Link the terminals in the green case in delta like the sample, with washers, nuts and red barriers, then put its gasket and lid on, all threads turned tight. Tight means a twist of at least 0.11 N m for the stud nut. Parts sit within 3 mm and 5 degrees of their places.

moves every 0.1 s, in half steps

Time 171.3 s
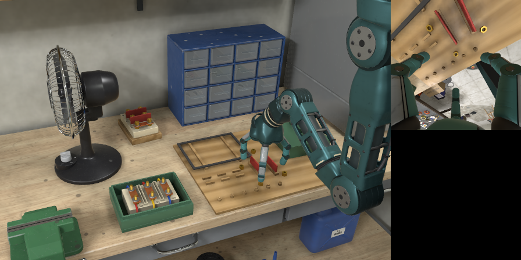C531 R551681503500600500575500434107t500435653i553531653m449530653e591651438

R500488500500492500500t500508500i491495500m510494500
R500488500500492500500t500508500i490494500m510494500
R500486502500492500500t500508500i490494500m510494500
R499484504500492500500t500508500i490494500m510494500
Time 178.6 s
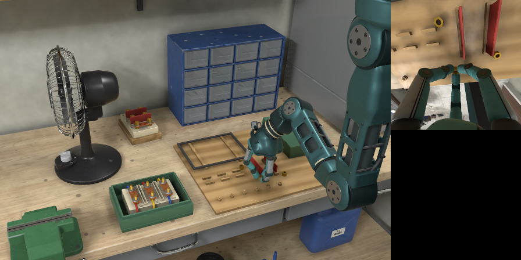C531 R552693506500600500596500472008t500487652i511506652m489506652e589651441

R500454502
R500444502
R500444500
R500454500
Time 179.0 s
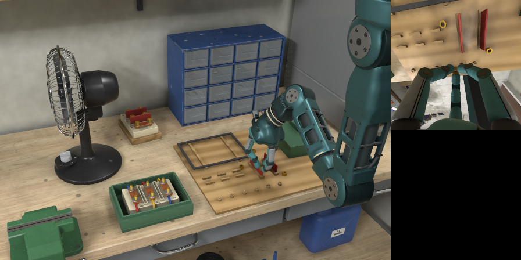C531 R552683507500600500596500472007t500488652i510506652m490506652e588651444

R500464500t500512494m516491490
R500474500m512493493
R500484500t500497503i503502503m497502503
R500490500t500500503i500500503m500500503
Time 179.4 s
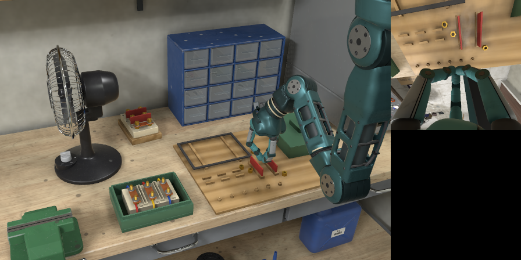C531 R552677506500600500596500472000t500491651i507504651m493504651e587651446

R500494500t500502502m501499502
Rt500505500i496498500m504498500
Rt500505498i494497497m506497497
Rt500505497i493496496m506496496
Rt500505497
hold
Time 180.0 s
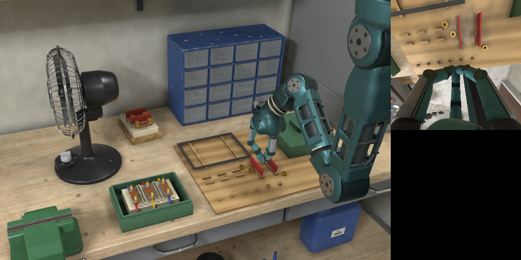C531 R552676506500600500596500472000t500492653i507504653m493504653e587651447

R501500508500502500500t500503499i496498498m504498498
R500500522t500496499i503502499m497502499
R500500549500506500500t500490499i509505499m491505499
R497500575500510500500t500489500i510506500m491505500
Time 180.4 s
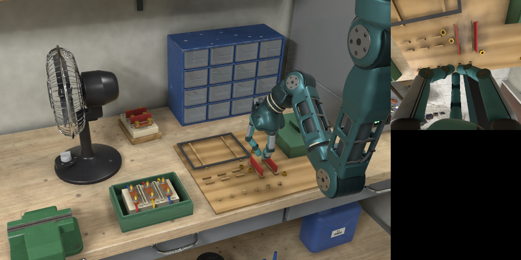C531 R552676513500600500595500469010t500486652i511507652m489507652e586651451

R497500597500514500500
R499500609500516500500t500497500
R498506615500518500500m498501500
R498512613502518500500
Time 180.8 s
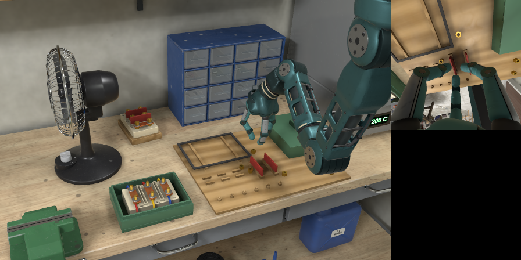C531 R551677536500600499591500458022t500481652i517510653m484509652e582648468

R500532593502516498500
R500552569502514498500
R499562540502512500500
R499558518502508500500
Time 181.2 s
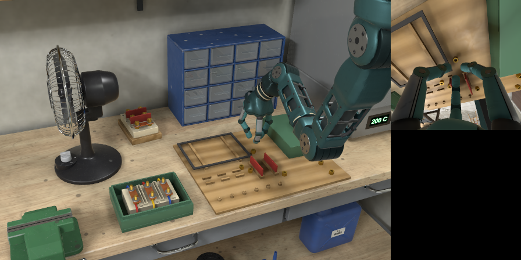C531 R551687549500600499587500450023t500481652i517510653m483510652e580645477

R499544504502504500500
R500530500502502500500
R500516498
R500506498
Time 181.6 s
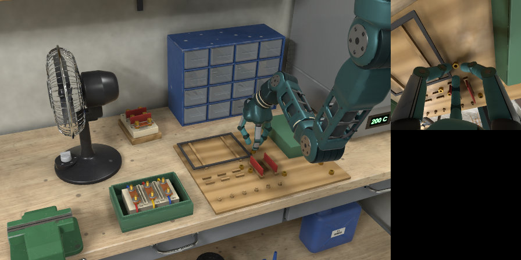C531 R551693549500600500586500449023t500481652i517510653m483510652e581645476

hold
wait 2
R500506500500502500500
R498510500500504500500
R498514500500506500500
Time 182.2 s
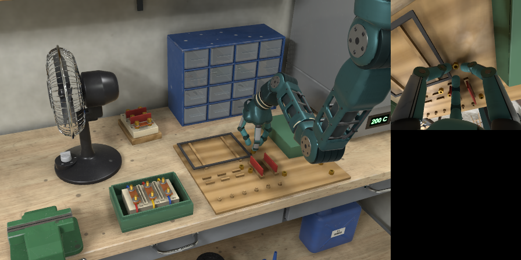C531 R551694549500600500585500448023t500481652i517510653m483510652e581645476

R498514500500506500500
R500516500
R500516500
R500516500
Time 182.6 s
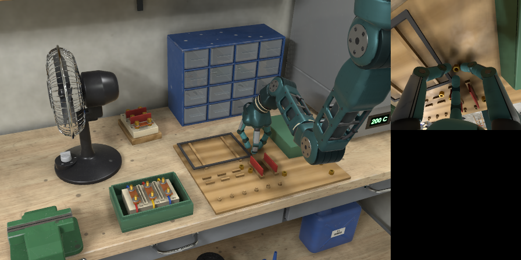C531 R551697549500600500584500445023t500481652i517510653m483510652e581645475

R500516500
R500510500
hold
Rt500502500i497499500m502499500
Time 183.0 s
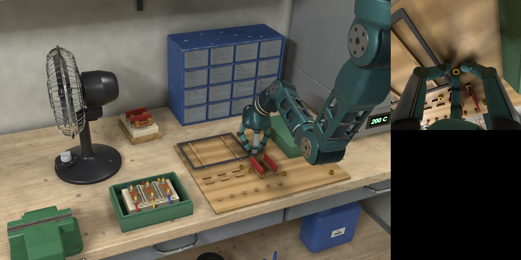C531 R551699549500600500584500445022t500481652i517510653m483510652e581646475

Rt500505500i496497500m504498500
Rm504498500
Rt500505500i495497500m504497500
Rt500504500i495497500m504497500
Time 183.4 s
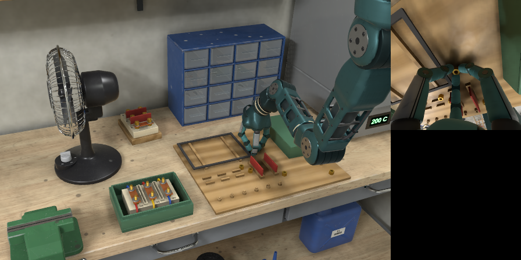C531 R551699549500600500584500445012t500486652i513507653m487508653e581646475

Rt500505500m504497500
Rt500502499i496498498m504498498
Rt500505497i492496495m508496495
Rt500506496i491495494m509495494
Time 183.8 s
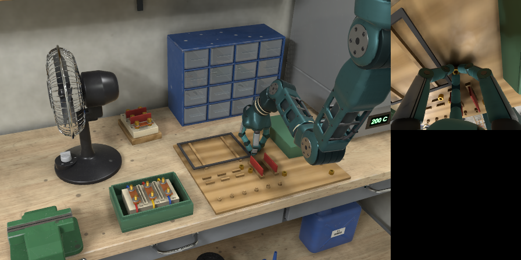C531 R551699549500600500584500445010t500487652i511507652m488507652e581646475

R500498500
R500490500m507496496
R500482500
R500478500i493496496
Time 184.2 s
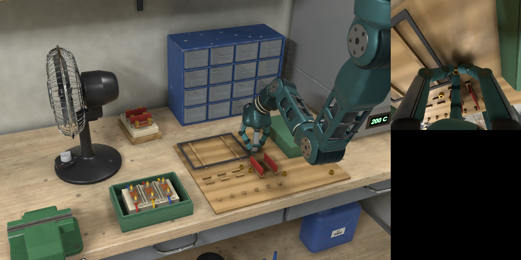C531 R551697549500600500584500445010t500487652i511507652m488507652e581646475

R500480500
R500484502
hold
R500498500
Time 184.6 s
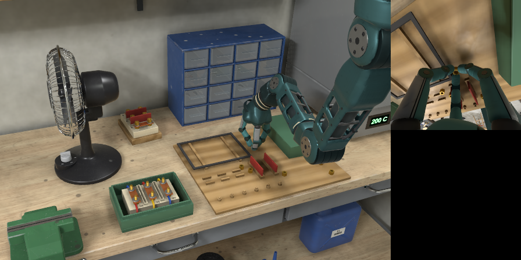C531 R551694549500600500584500445010t500487652i511507652m488507652e581645475

hold
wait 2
R500488500
R500472500
R500452500
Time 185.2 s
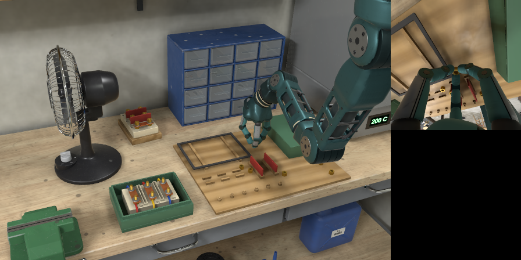C531 R551691549500600500584500445010t500487652i511507652m488507652e580645475

R500442500
R500444500
R500454500
R500464500
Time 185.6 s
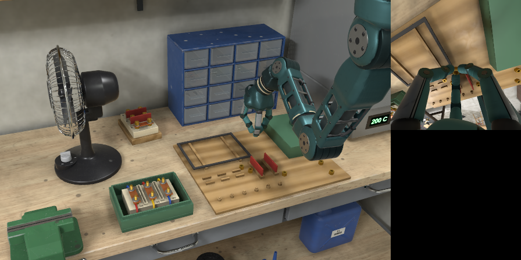C531 R551680549500600500584500445010t500487652i511507652m488507652e580644478

R500474500
R500484500
R500490500
R500494500
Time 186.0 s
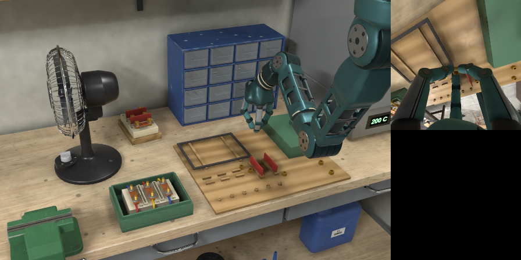C531 R551677549500600500584500445010t500487652i511507652m488507652e580644479

hold
hold
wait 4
B504500500
B515500500
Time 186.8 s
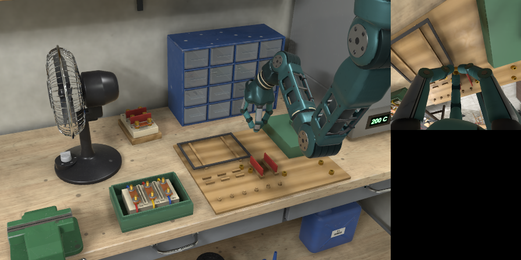C531 R551676549500600500584500445010t500487652i511507652m488507652e579644479

R498500502 B527500499
B529500499
B519500499
hold
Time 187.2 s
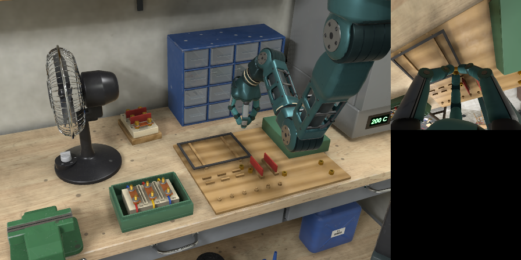C531 R541677556501600500584499445010t500487652i511507652m488507652e571644485

hold
hold
hold
hold
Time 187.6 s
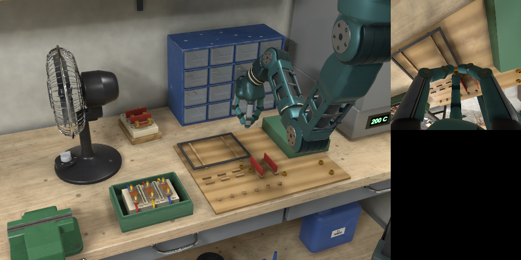C531 R544676554499600500584501445010t500487652i511507652m488507652e571644485

hold
hold
hold
hold
